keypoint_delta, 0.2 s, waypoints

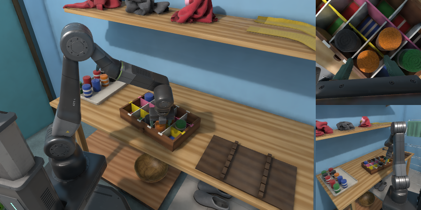R 18 686 769, -4 94 34, 99 0 11, 74. Base. Camera 768, 0 60 80, 100 -1 0

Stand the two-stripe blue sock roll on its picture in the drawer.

R499489501501501500501500499 B500501500
